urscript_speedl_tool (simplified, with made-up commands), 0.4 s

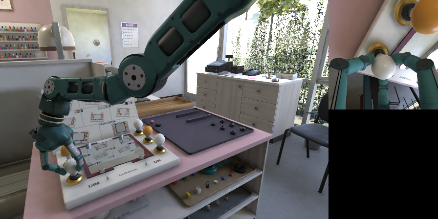R -296 341 505, 21 97 15, 78 -26 57, 36, tips 0 -26 152, 23 13 152, -23 13 152. Base. Camera 427, -1 30 95, 100 2 0

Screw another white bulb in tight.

speedl(in_tool([0.000, 0.000, 0.000, -0.01, 0.02, -0.09]), a=5)
rq_move(189)
set_thumb([0.000, -0.030, 0.012])
set_index([0.043, 0.024, 0.019])
set_middle([-0.044, 0.024, 0.020])
set_base([0.000, 0.000, 0.000])
